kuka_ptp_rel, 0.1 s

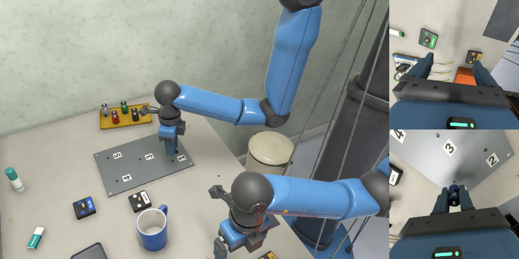R joints 47 -6 116 0 -110 -168, 294 -443 73, 0 0 -100, -86 -52 0, 27. L joints -36 20 94 0 -114 107, 457 -60 133, 0 0 -100, -95 32 0, 94. Torso joints 702. Base. Camera 779 92 834, -54 -49 -69, -67 75 0

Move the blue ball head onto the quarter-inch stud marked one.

R: PTP_REL {A1 0.01, A2 -0.19, A3 -0.91, A4 0.00, A5 1.10, A6 -0.01}
R: GRIP(0.5)
